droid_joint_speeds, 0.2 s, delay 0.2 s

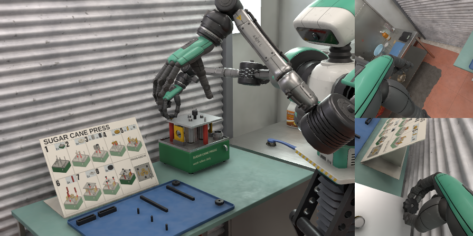R joints 51 77 -40 32 109 -74 -69, 387 -723 232, 1 0 -100, 96 26 1, 25, tips 16 26 124, 24 67 126, 6 66 125, -10 40 65, -22 39 59. L joints 89 41 -44 95 62 -109 38, 504 207 526, 0 0 -100, -100 0 0, 96, tips 15 12 123, 21 -106 124, 4 -106 125, -13 -107 122, -28 -104 102. Torso joints 446. Base. Camera 688 1153 739, -17 -95 -26, -98 18 -4

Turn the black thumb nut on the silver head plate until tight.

[-0.37, 0.14, 0.20, 0.34, 0.13, 0.03, 0.14, 0.90, 0.000, 0.000, 0.000, -0.002, -0.006, 0.000, 0.000, 0.000, 0.000, 0.000, 0.000, -0.006, -0.001, 0.000, -0.005, -0.02, 0.03, 0.02, 0.05, 0.01, 0.00, 0.02, 0.00, 0.000, 0.000, 0.000, 0.000, 0.000, 0.000, 0.000, 0.000, 0.000, 0.000, 0.000, 0.000, 0.000, 0.000, 0.000, 0.005, 0.000, 0.000, 0.00]
